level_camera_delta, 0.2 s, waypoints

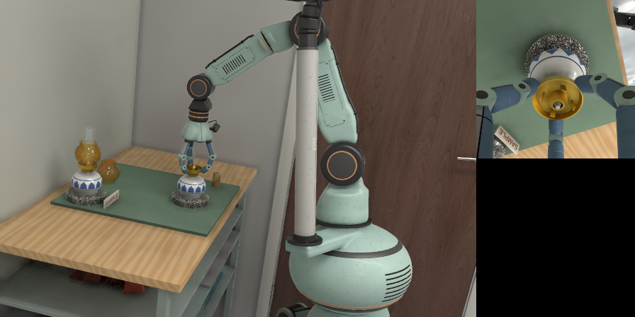R -75 518 1556, 0 100 0, 38 0 -92, 47, tips 0 -28 145, 28 16 146, -29 17 146. Base. Camera 640, 4 29 96, 99 -12 0

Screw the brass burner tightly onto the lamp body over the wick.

R501502500500554500485t500531484i460478474m542477474 B500500500
